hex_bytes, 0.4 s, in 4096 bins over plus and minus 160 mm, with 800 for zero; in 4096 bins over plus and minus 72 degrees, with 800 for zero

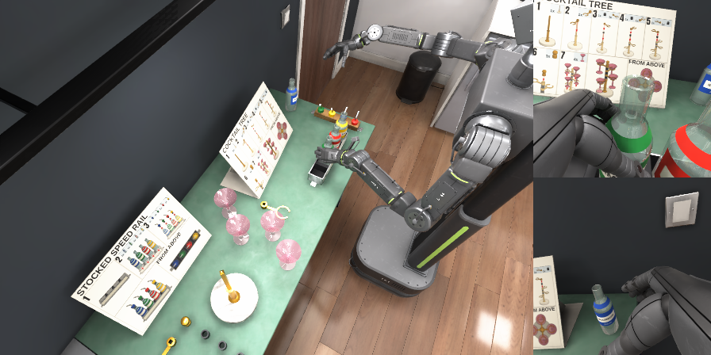R 281 934 1232, -49 64 -59, -77 0 63, 81, tips 13 -11 103, 18 88 105, 3 90 105, -10 90 102, -23 85 87. L 230 1094 849, 3 68 73, 100 0 -5, 61, tips 13 2 106, 17 -71 105, 3 -71 105, -10 -69 102, -23 -70 92. Base. Camera 1205, -2 84 54, 100 3 0

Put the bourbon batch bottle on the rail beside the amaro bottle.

7FC8027FE80080080000080080080080080080080080080080080080080080080099B7FD5988008008000007FE8507EE8007577F57FF76480180374A8027FD7567BC800800800
